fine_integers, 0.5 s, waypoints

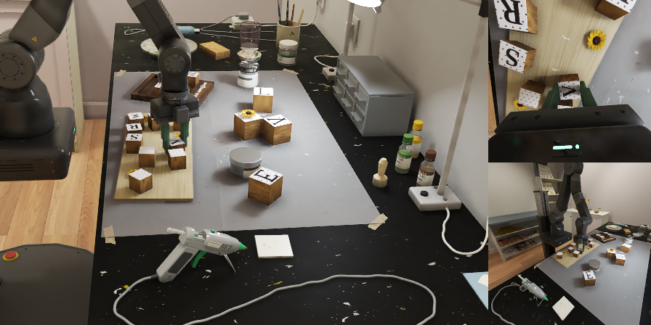R 433 -88 41, 0 0 -100, 93 37 0, 37. Base. Camera 371 -1443 764, 15 86 -49, 99 -15 5
43310,-8799,4139,17659,25979,-65,3707,0,0,0

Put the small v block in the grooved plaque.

43299,-7915,10465,16886,26511,-14,2729,-15,18,0
